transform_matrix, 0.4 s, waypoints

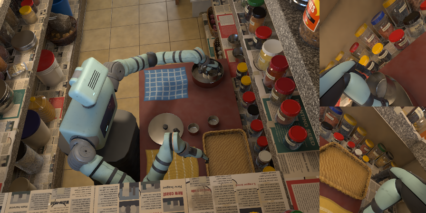R 550 -110 1042, 0 0 -100, 100 0 0, 81, tips 13 -10 103, 18 89 104, 3 90 105. L 562 496 908, 0 0 -100, -91 -41 0, 37, tips 13 -5 105, 13 -73 105, 5 -37 53. Base. Camera 616 -570 2270, -20 49 -85, 97 21 -11
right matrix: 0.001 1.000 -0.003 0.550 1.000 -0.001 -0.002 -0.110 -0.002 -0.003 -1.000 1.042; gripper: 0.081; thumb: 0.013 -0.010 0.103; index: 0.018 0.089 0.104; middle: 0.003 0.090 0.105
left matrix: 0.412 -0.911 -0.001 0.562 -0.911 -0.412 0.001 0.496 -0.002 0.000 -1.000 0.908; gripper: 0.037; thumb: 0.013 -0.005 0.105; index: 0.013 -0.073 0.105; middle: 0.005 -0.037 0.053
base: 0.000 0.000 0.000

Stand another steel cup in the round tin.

right matrix: 0.001 1.000 -0.003 0.550 1.000 -0.001 -0.001 -0.110 -0.001 -0.003 -1.000 1.042
left matrix: 0.404 -0.915 -0.002 0.563 -0.915 -0.404 0.001 0.494 -0.001 0.001 -1.000 0.882; gripper: 0.022; thumb: 0.014 -0.017 0.105; index: 0.014 -0.062 0.105
